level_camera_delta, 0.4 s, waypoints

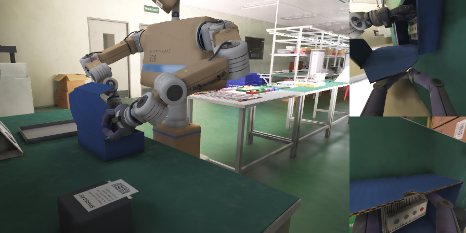R -205 329 984, 31 88 -35, 60 -47 -65, 42, tips 0 -29 145, 0 30 147. L -220 216 766, -69 38 62, 21 92 -33, 4, tips 0 10 146, 0 -10 146. Base. Camera 1159, 0 23 97, 100 -1 0

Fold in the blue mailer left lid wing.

R500508502500500500522t500478503i500500500 L526501554495500496501t500500500i500500500 B500500500
